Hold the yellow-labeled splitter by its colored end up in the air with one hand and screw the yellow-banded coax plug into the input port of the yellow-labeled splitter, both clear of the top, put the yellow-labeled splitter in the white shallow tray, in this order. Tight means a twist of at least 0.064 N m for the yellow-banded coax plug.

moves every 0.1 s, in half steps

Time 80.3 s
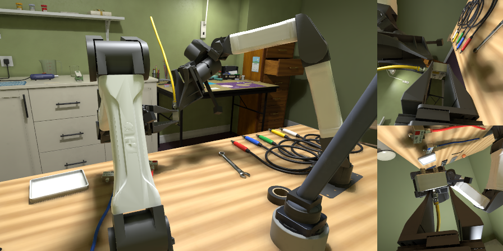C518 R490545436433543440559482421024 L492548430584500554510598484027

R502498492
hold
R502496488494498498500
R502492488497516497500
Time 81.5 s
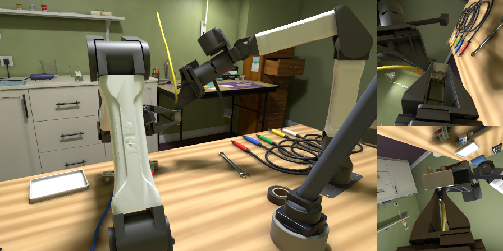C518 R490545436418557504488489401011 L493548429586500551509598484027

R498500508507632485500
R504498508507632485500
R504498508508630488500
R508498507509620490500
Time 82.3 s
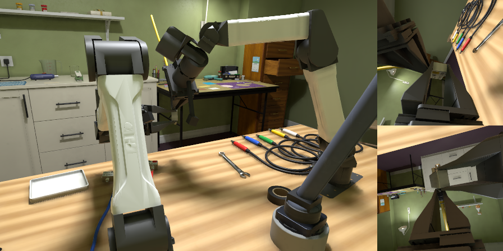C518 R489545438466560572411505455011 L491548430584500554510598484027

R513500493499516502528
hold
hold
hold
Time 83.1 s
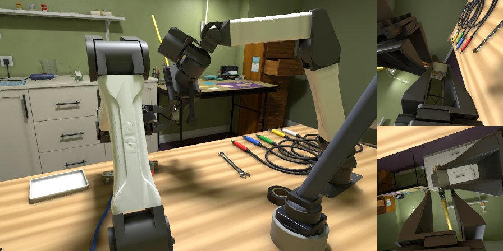C518 R491545439465560572410502456039 L492548431584500554510598484027

R488474490490414518500
R481472488491398520500
R471472487492388525500
R462470482494382527500
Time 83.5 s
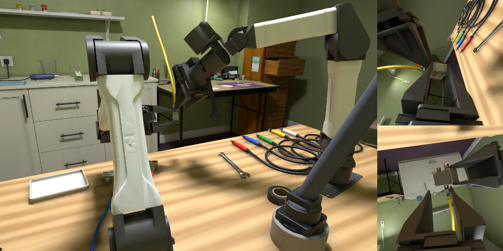C518 R494545440440562550433494426039 L492548431584500555510598484027

R462472475495378530500
R458474472497376530500
R461478471495376530500
R473484466494376527500
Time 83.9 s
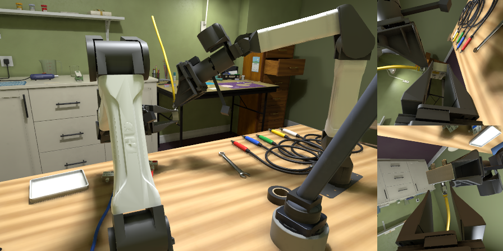C518 R491543441418557512476485404039 L492548431584500555510598484027

R487494462490376524500
R494504460487374521500
R498504460487376521500
R506502460487388521500
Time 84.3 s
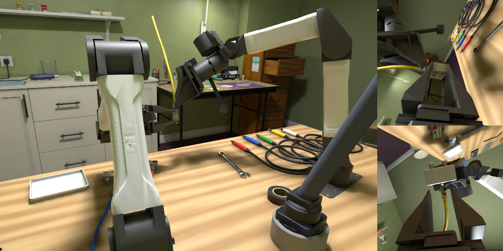C518 R488544440419550468526482405039 L492548431584500555510598484027

R513502458485402520500
R519504460487428515500
hold
hold
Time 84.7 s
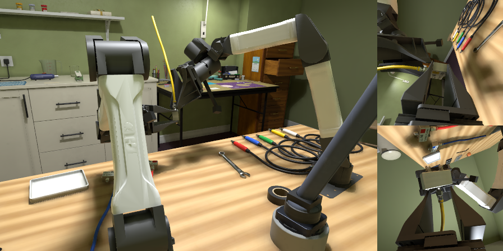C518 R489545437431544442556481419039 L492548431584500555510598484027

hold
R506496489495490503470
hold
hold
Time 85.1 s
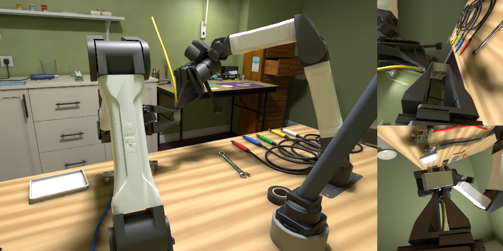C518 R490545436432543440559482421011 L492548430585500553510598484027

hold
R501496490494498500500
R499492489499516497500
R499486489503538497500
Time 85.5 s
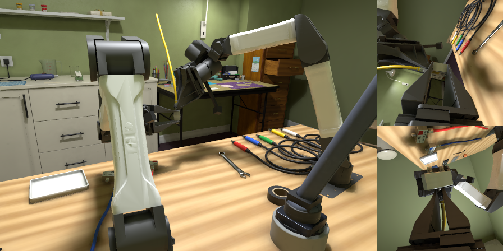C518 R490545436431542441558482420011 L492548430585500553510598484027

R499486491507568492500
R498484493508594488500
R492482498507612485500
R489484503505622485500
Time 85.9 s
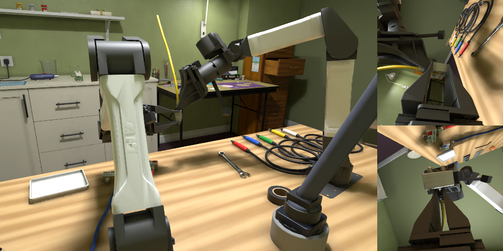C518 R491545435418551473523486404011 L493548429586500550509598484027

R487490507503628482500
R487498508503630482500
R491498510507632483500
R497496510509632486500
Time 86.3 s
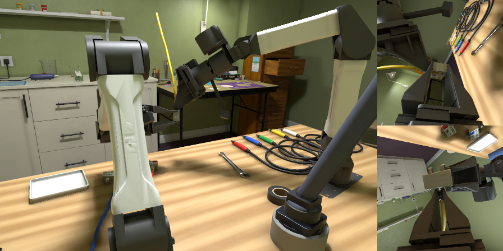C518 R490545436422559522467492406011 L492548429586500551509598484027

R501496509509632486500
R504494508510630488500
R506494506511620491500
R511496504512602495500
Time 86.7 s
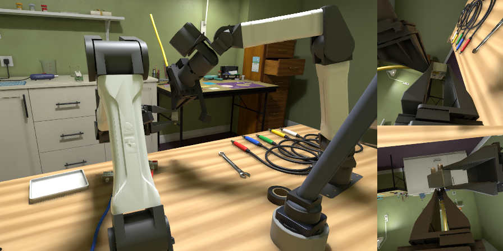C518 R488545438453562563422503438011 L491547430585500553509598484027

R515496500509574499500
R516498497505548504500
hold
R511498493501516503528
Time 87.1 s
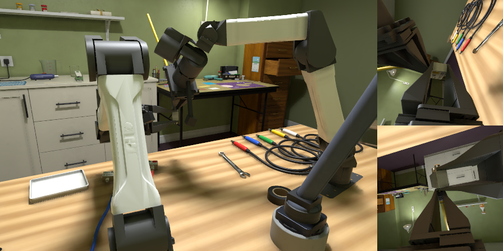C518 R490545438469560574409505458013 L492547430585500553509598484027

hold
R504500495
R499504496500504500500
R499504497500500500500
R496494499497484503500
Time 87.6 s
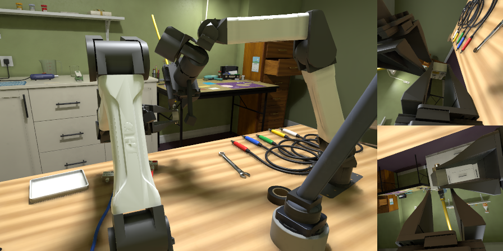C518 R491544438470560574408503460039 L492547431584500555510598484027

R494482500495464509500
R494480500491438514500
R492476491488414517500
R485474489490396520500
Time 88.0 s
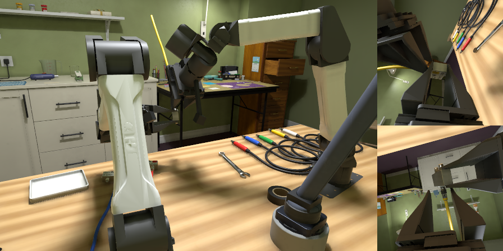C518 R493545439458562566416501446039 L492548431584500555510598484027

R469470486492388525500
R458470480493380529500
R457472476495378530500
R458474474495376530500
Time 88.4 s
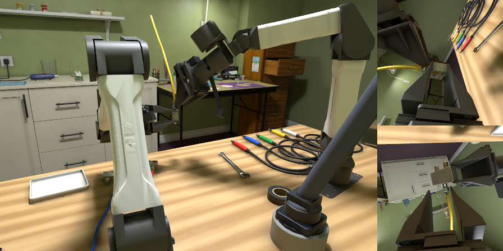C518 R493544440430561537447491416039 L492548431584500555510598484027

R460476473495374530500
R473480466492374527500
R487492460488374524500
R492504458487374521500
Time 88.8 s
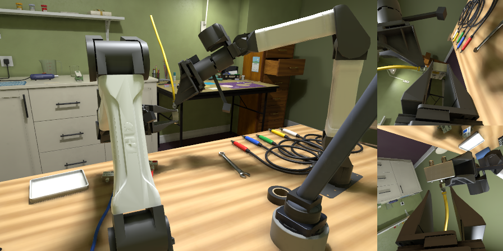C518 R489542441416554496495484401039 L492548431584500555510598484027

R499506456487378521500
R507506456485388520500
R513506458486404519500
R516504461487428515500
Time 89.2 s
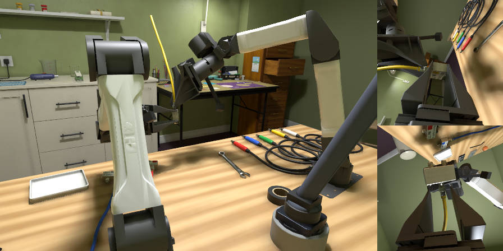C518 R487543439424547455542482411039 L492548431584500555510598484027

hold
hold
hold
R505496491495490503470
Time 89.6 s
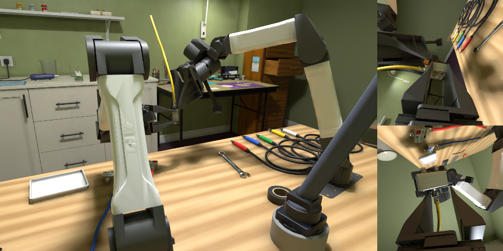C518 R490544436433543440558481421039 L492548431584500555510598484027

hold
hold
hold
R501494490494498500500
